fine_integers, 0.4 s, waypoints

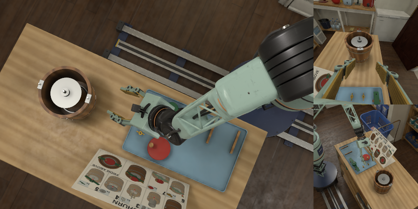R 786 -149 253, 44 -52 -74, -77 -63 -1, 85. Base. Camera 738 70 1506, -6 -13 -99, -93 37 1
78613,-14909,25327,24149,-11495,9506,8538,0,0,0

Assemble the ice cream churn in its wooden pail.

67113,-7853,19839,22739,-13342,8708,8537,3,-2,1
